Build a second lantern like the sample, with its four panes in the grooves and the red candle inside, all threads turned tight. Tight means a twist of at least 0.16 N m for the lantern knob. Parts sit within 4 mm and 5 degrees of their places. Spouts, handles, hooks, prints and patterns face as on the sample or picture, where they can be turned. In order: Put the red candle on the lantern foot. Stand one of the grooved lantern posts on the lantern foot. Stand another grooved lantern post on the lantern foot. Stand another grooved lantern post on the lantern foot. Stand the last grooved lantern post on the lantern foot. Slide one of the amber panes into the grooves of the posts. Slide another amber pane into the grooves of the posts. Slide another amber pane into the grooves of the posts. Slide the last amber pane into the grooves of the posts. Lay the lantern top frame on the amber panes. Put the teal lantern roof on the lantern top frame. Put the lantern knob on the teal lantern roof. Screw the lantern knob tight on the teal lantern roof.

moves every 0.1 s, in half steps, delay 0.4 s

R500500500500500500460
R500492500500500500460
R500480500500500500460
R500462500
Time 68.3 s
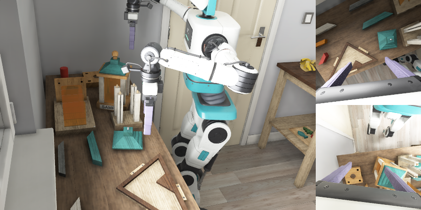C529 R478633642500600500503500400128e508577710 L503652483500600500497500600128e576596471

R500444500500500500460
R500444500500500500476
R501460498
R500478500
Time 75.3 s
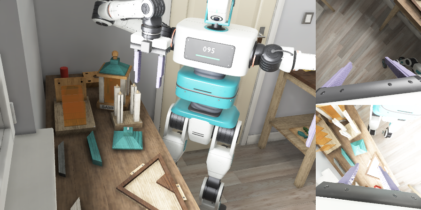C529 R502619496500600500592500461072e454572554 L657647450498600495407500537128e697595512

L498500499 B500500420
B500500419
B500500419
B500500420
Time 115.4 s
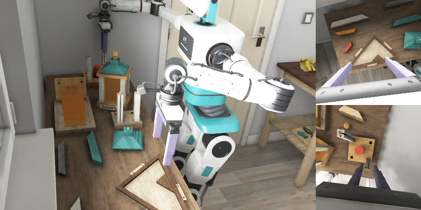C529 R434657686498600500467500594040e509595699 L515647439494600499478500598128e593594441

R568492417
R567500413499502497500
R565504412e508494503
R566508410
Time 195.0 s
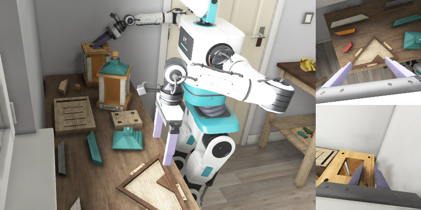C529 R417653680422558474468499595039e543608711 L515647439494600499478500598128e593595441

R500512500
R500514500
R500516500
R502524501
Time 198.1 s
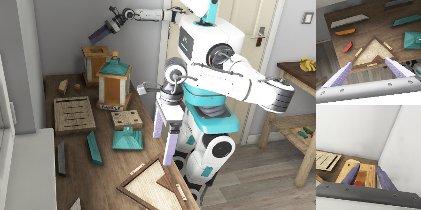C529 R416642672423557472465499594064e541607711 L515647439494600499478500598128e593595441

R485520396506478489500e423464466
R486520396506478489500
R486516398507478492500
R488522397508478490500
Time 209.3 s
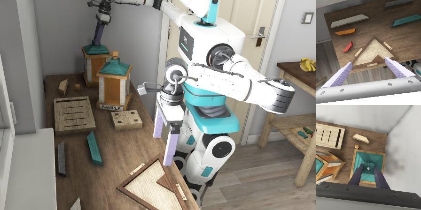C529 R425644668475596491467500594039e512585699 L516647439494600499478500598128e593595441

R501510503
R501506503
hold
hold
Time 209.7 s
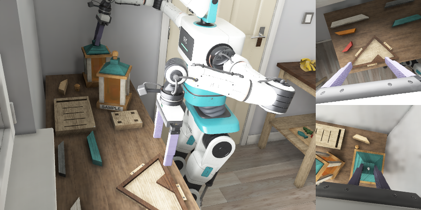C529 R425644668475596491467500594040e512586699 L516648439494600499478500598128e593595441

R500500500500500500500
hold
hold
hold
R500500500500500500516
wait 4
R500496500
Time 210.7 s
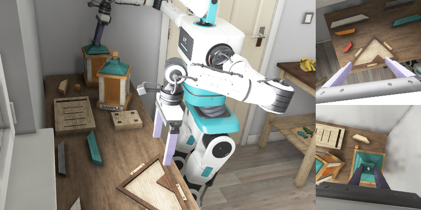C529 R425644668475596491467500594039e513586699 L515647439494600499478500598128e593595441

R501490503499500497500
R502474501
R500458500
R500460500
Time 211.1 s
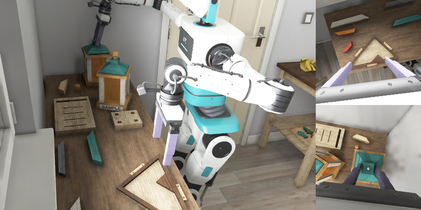C529 R425644668475596491467500594055e513586699 L515647439494600499478500598128e593595441

R500472500
R500486500
hold
hold
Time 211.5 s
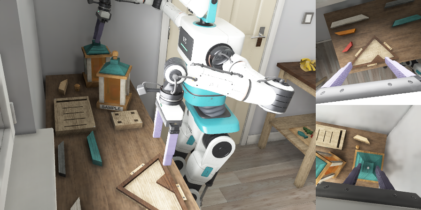C529 R425638668476597491467501594055e512584699 L515647439494600499478500598128e593595441

R498500499
R496500494 B500500499
R496502492500498500500 L496500501 B500500495
R494502492 L490500505500502500500 B500500491
R493500489500498500500 L485500508500504500500 B500500487
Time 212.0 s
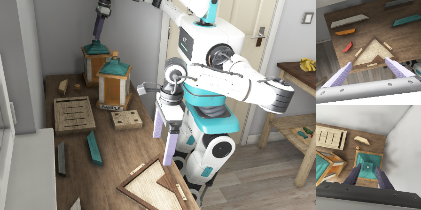C529 R426634668476597491467501594055e512583698 L515647439494600499478500598128e593595441

R489500484500496500500 L485500508 B500500484
R487500477500494500500 L485500508500502500500 B500500481
R482500471500494500500 L488500504500502500500 B500500480
R478500465500494500500 L490500505500502500500 B500500479
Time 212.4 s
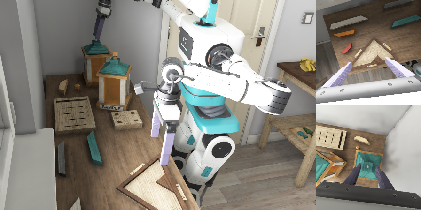C529 R426635669476597491467501594055e512582698 L512647440494600499480500598128e590596440

R477500463500494500500 L495500503500502500500 B500500480
R477500463500492500500 B500500481
R477500463500492500500 L503500499 B500500482
R479500463500494500500 L505500497 B500500484
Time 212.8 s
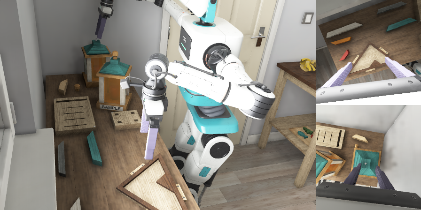C529 R428635672476597492469501595055e515581699 L502647445494600499488500599128e578600439

R480500466499494502500 L508500496500498500500 B500500488
R482500471499494502500 L511500493 B500500492
R485500476500496500500e485488482 L513500492500496500500
R487500481500496500500 L514500490
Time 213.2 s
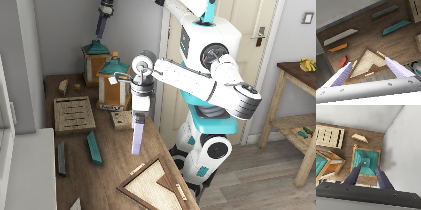C529 R428635673476597492469501595055e516579697 L493647450494600500495500600128e569600439

R491498484 L514500490500498500500
R495500490500498500500 L508500494500498500500
R497500497
hold
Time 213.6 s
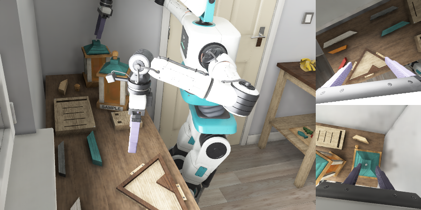C529 R427635671476597491469501595055e515577695 L492647451494600500496500600128e568598440

hold
R500498500500500500497
R501486498
R504472495500496500500
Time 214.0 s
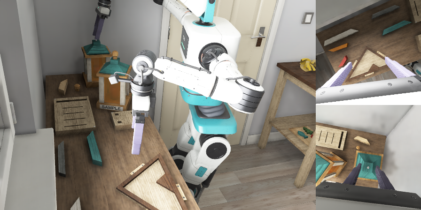C529 R425635668476597491466500594055e514577693 L494647450494600500494500600128e571596440

R511460480501488498500
R521458463502480494500
R529478451505472491500
R533504446505466491500
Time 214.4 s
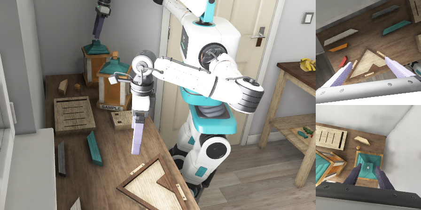C529 R425633667476597491466501594055e514576693 L494647450494600500494500600128e571596440

R531520445505464491500
R531524447505464491500
R526528448507464492500
R520530446507464492500
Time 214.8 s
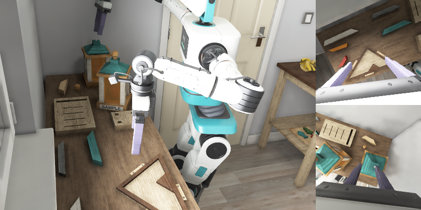C529 R430626659482598489450500587052e513573691 L494648450494600500494500600128e571596440

R513532448507464492500e474498470
R506536449506464494500e471498467
R493538453508464494500
R481540458508464494500
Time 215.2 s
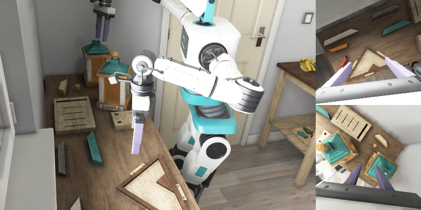C529 R436632647491599491429500570052e510573688 L494647450494600500494500600128e571596440

R467538468508464496500
R456536479509462499500
R449532487509462499500
R445530494509464499500
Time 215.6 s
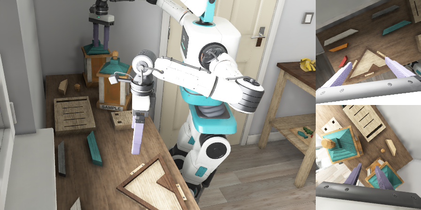C529 R437640636498600495412501547052e503574681 L494647450494600500494500600128e571596440

R442528502511464499500
R442530504511464499500
R446534505510464501500
R449542506511464504500
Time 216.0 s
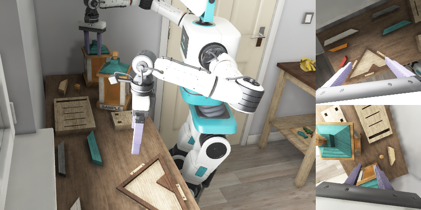C529 R427647632501600502402501521052e493578668 L494647450494600500494500600128e571596440

R456548506511462504500
R463552504511462504500
R469556504511464504500
R473560504509464505500
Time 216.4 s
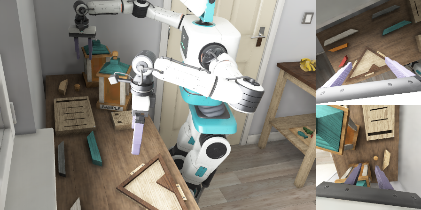C529 R416654632501600508400501497052e486586652 L494647450494600500494500600128e571596440

R478562503509464505500
R482564502509464505500
R487572500509468505500
R491574501506474506500
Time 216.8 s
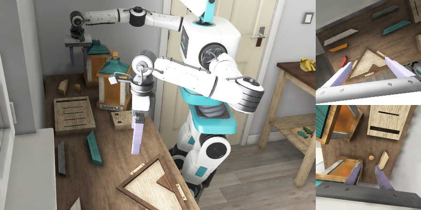C529 R407667634495598517406501466052e484595642 L494647450494600500494500600128e571596440

R494560500503484503500
R497540501
R498520499499498502500
hold
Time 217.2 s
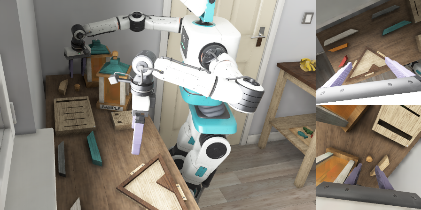C529 R404682634487597521418501443052e483602643 L494647450494600500494500600128e571596440

R499498502500500500500
hold
hold
R500512500
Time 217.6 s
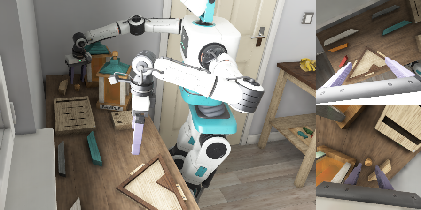C529 R403690634484597521421500439052e483606643 L494648450494600500494500600128e571596440

R500524500
R501536498
R501538498
R500534500
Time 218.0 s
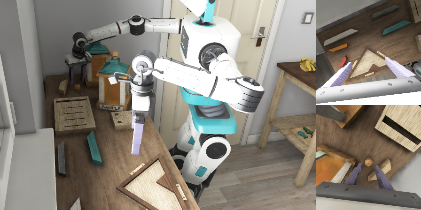C529 R403689634484597521421500439052e483606643 L494647450494600500494500600128e571596440

R500524500
R501512498
R500502500
hold
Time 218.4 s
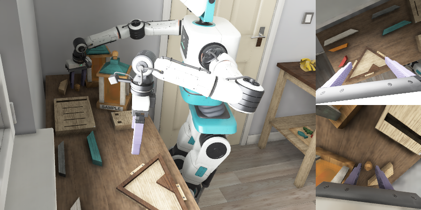C529 R404697634484597521421500439052e484611641 L494647450494600500494500600128e571596440

hold
R500500500500500500460
R500500500500500500460
R500500500500500500460
